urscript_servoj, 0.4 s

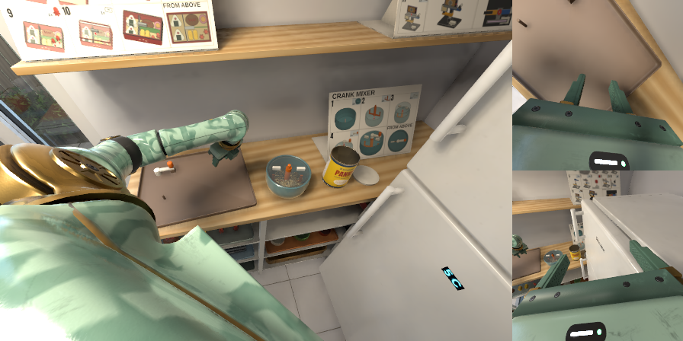R joints 27 74 33 135 -109 87 -19, 359 -306 611, 83 47 -29, 54 -80 25, 110. L joints 26 57 -34 99 82 -127 -22, 395 480 125, -3 42 -91, 100 1 -4, 44. Torso joints 471. Base. Head 40 49. Camera 89 50 646, 50 42 -75, 64 -77 0
servoj([0.4799, 1.2951, 0.5780, 2.3537, -1.8982, 1.5111, -0.3295]) # right
rq_move(0) # right
servoj([0.4524, 0.9902, -0.5872, 1.7237, 1.4385, -2.2113, -0.3837]) # left
rq_move(152) # left
set_torso([0.471])
set_base([0.000, 0.000, 0.0000])
set_head([0.6987, 0.8513])

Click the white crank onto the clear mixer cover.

servoj([0.4787, 1.2943, 0.5793, 2.3550, -1.8999, 1.5125, -0.3292]) # right
servoj([0.2947, 1.1332, -0.4947, 1.6260, 1.4470, -2.0693, -0.3032]) # left
rq_move(146) # left
set_base([0.000, 0.000, -0.0002])
